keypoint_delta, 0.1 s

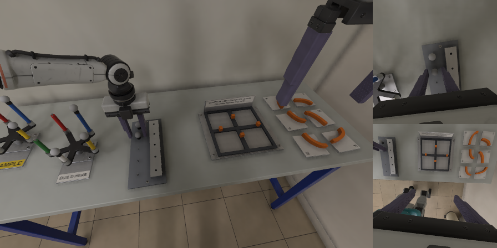R 237 182 226, 0 100 0, 100 0 6, 128. L -181 480 376, 0 100 0, 99 0 15, 42. Base. Camera 515, 0 75 66, 100 0 0

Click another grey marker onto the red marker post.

R500500500 L500506500500500500500500500 B500500500
